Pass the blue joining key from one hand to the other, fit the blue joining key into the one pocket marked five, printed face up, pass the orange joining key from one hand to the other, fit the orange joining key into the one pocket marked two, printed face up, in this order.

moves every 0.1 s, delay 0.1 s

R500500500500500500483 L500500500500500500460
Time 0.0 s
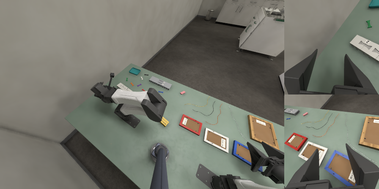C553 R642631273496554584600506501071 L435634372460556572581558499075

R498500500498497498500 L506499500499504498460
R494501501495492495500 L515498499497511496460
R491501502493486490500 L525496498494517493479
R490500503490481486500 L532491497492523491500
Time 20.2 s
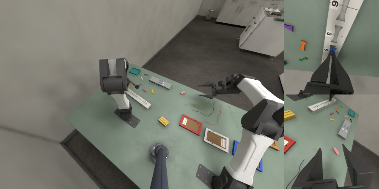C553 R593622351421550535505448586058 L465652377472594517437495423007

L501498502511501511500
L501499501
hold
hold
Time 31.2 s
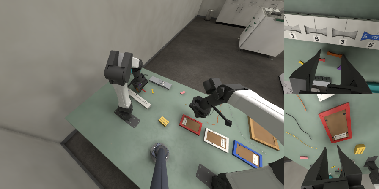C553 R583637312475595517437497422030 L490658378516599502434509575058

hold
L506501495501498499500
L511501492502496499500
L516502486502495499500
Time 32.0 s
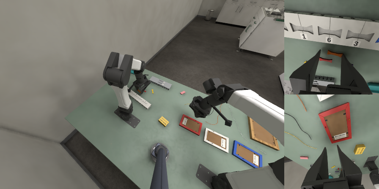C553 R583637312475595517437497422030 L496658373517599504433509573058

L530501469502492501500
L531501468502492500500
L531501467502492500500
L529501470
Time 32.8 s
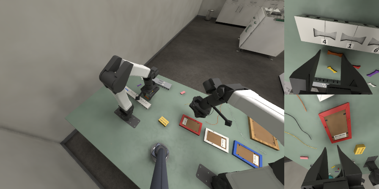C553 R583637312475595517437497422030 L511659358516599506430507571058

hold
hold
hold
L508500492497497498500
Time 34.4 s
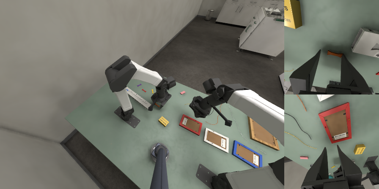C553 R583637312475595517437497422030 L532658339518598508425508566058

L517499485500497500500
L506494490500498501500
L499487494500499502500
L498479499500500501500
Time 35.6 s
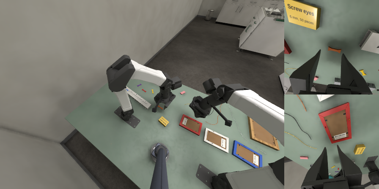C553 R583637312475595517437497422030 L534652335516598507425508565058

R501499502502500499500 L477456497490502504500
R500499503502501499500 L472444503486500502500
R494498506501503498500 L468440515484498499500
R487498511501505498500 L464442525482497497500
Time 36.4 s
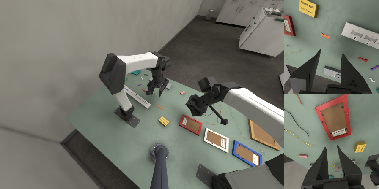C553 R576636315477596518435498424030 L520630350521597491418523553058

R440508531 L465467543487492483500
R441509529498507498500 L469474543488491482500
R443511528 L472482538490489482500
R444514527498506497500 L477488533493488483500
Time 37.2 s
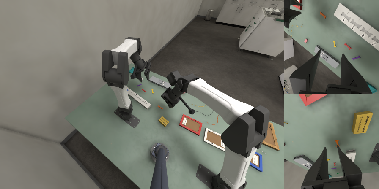C553 R541642333478596519432499427030 L505622369545588489416547529058

R461535522 L501502502499499496500
R471534518500502499500
R482526513
hold
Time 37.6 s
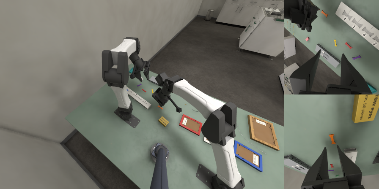C553 R534650337479596518432498427030 L505621369547588489417548528058

R494510508502501500500
R495504508503501500500
R496503507
hold
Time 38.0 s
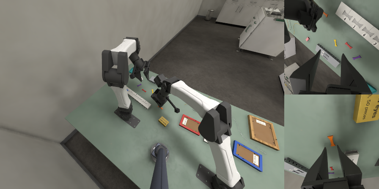C553 R533651338479596518431499427030 L505621369547588489417548528058

hold
R497498504503499502500
R496494503503497505500
R498496504
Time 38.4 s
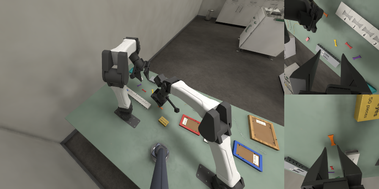C553 R533652339478596520431499427030 L505621369547588489417548528058

R500500503503497505500
R500501503503497505500
R500503503503497505500
R501508501501498503500
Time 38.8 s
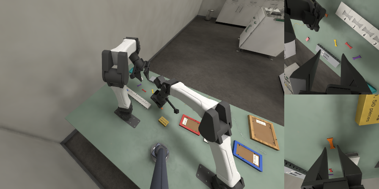C553 R533655338477596518433497426030 L505621369547588489417548528058

R503514499499499502500
R503514498498499501500
R503512498
R503512498498499500500
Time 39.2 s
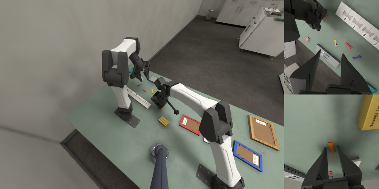C553 R533657337476596517433496426030 L505621369547588489417548528058

R503512498498499500470
hold
hold
hold
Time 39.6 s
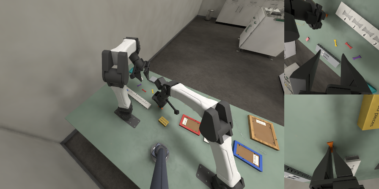C553 R533657337475595517433496425007 L505621369547588489417548528058

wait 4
R500488502502500502500 L505500505503496494500
R497466505505501506500 L509497508506492490500
R495452507510503511500 L512494508508489486500
R493441508514505517500 L515489506509486482500
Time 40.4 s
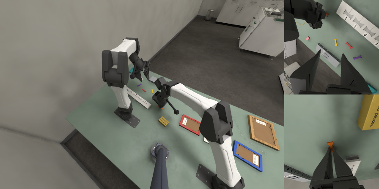C553 R533657338475595517433496426007 L505622370550586491418550526058

R494432507518508522500 L517485501509486479500
R497433505520510526500 L520484496507486477500
R501439502519510527500 L522484490505487475500
R505447497518510528500 L525484485502489473500
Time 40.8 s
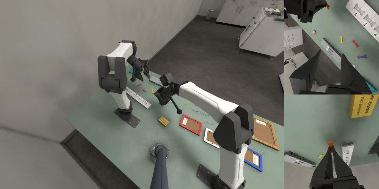C553 R534641337462587531430494429007 L509619369563578504423561521058

R507451493518509528500 L528483481501490472500
R509451489518508528500 L531481478499492471500
R509449487520506528500 L533480474498494470500
R509447486521505528500 L535479471496497470500
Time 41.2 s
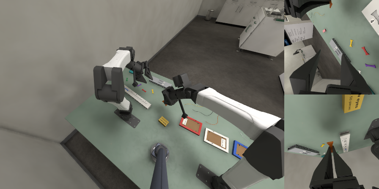C553 R538632332449574544425488434007 L515617363577563509436575516058

R511447485522504528500 L537478468495499470500
R512449484522503527500 L539476466494502470500
R514450483523502526500 L540475466493504471500
R514451482523501526500 L539474466493506472500
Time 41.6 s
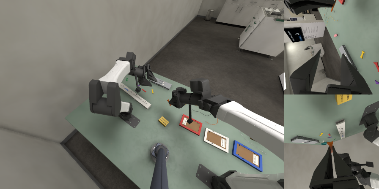C553 R544622327439555557425483436007 L523614354589545507454588513058

R514451481525499525500 L539473466492508472500
R514451479526498525500 L537472465492509473500
R514452479527497524500 L535472463492511474500
R513453478529495522500 L533472463492512474500
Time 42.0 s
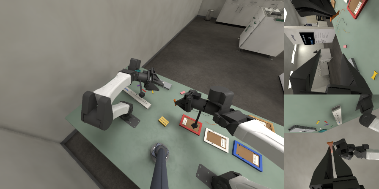C553 R549613321432531567427481434007 L533611344596527497473596509058

R512454478530494521500 L531471462492514475500
R510455479531494519500 L528472461492516476500
R508457480533493517500 L525474460492517478500
R505460482533493516500 L523477462492518480500
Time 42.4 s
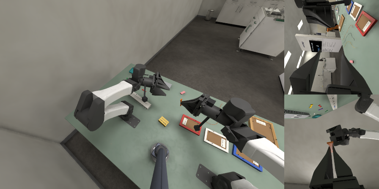C553 R554606316428506570431484430007 L540607333598509481491600503058

R503468485532493514500 L520485464491520484500
R501478487529493512500 L518491466490521488500
R496495492519494509500 L517497474490518493500
R493512496509494506500 L516500481491515496500
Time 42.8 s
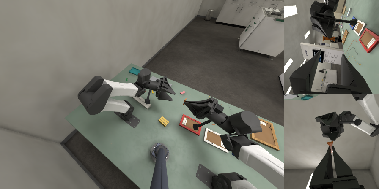C553 R555602314426483566435492425007 L547606324593498464499600493058

R492514496504495504500 L510499487494511498500
L506497492
hold
R497499496
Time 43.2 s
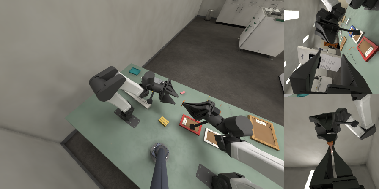C553 R553606314425480563437492423007 L549608322591496458498599486058

hold
L501494498
L502494498
L505494500501499498500
L509493502502496498500
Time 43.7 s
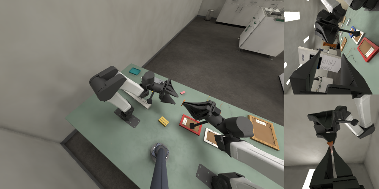C553 R553604314425478563437493422007 L549608321590495457499599487058

L515494502502495499500
L520494500501494499500
L522494497
L522495493501497499500
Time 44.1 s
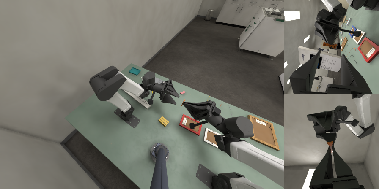C553 R553604314425478563437493422007 L551607321591495459499599487058

L519496491501498499500
L516498492501500500500
L512498495
hold
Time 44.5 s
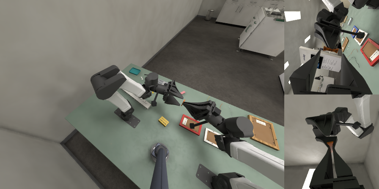C553 R553604314425478563437493422007 L555606318591495459500599488058

hold
L506499501
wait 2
L503495498501501499500
L501492496502502498500
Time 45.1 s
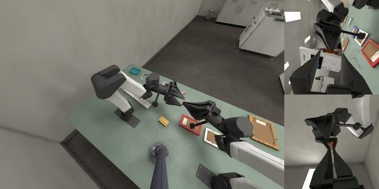C553 R553604314425478563437493422007 L556606317591495459500599488058

L500491495502503498500
hold
hold
hold
L500493497
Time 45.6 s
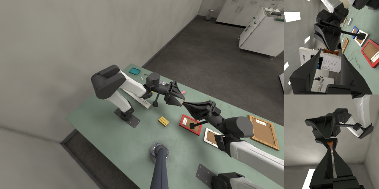C553 R553604314425478563437493422007 L556605317591495458500599488058

hold
L500494498
L499498499501499499500
L498502500500497501500
L498503501499496501500
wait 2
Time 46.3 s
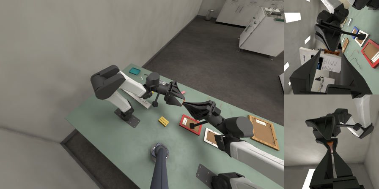C553 R553604314425478563437493422007 L556605317591494459501599489058

L499505500499498502500
hold
hold
L499503499500499501460
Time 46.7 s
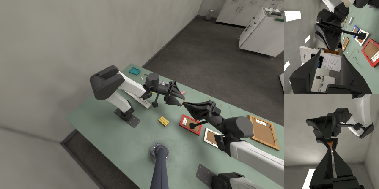C553 R553604314425478563437493422007 L555605317592494460501599488058

L499503499500499501460
L499503499500499501460
L499503499500499501490
L499503499500499501490
L499503499500499501490
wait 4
R498504497499499500523
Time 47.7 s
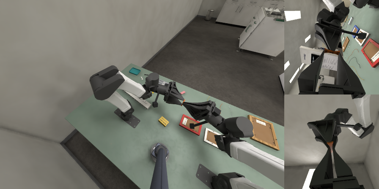C553 R553605314425478563437493422007 L555605317592494461501599488039

hold
hold
hold
R500504494499498500500 L493506501499501503500
R503504490499497499500 L483512504498503506500
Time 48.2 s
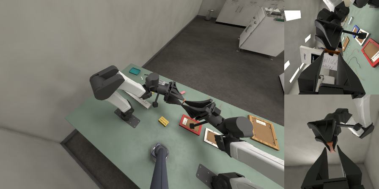C553 R553605314425478563437493423030 L556605317592495461501599488039

R508504484499497498500 L473520511500502510500
R513505479501496495500 L464528517503499514500
R519505475502496493500 L458531519507495517500
R520505473504496491500 L454529517511494517500
